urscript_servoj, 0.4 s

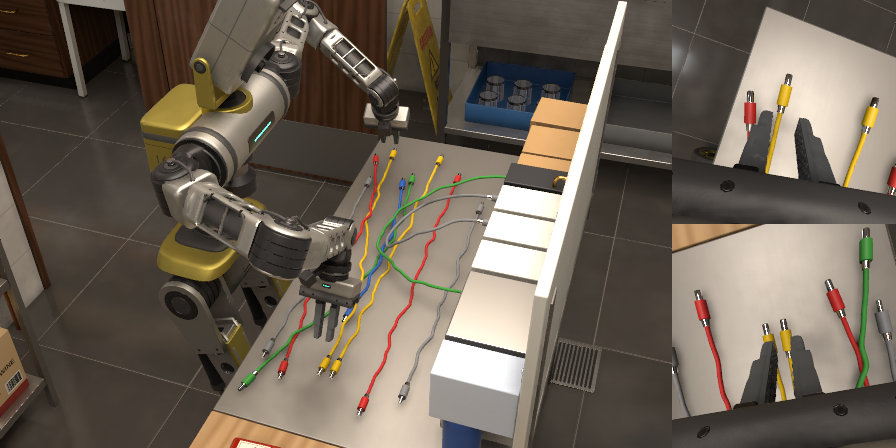R joints 98 30 -127 123 -100 84 6, 310 -199 89, -1 -43 -91, -100 3 0, 15. L joints 81 109 -112 126 51 -77 125, 205 526 88, -5 42 -91, 99 12 0, 23. Torso joints 450. Base. Camera 812 -1283 1297, -31 72 -62, 93 36 -4
servoj([1.7184, 0.5156, -2.2179, 2.1548, -1.7422, 1.4607, 0.0988]) # right
rq_move(221) # right
servoj([1.4086, 1.9051, -1.9497, 2.2017, 0.8889, -1.3440, 2.1812]) # left
rq_move(201) # left
set_torso([0.450])
set_base([0.000, 0.000, 0.0000])

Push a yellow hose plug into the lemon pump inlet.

servoj([1.5876, 0.3531, -2.1992, 2.0094, -1.7709, 1.4366, 0.1730]) # right
rq_move(224) # right
servoj([1.3562, 1.8343, -2.0518, 2.0759, 0.8240, -1.1805, 2.2199]) # left
set_base([0.000, 0.000, -0.0001])
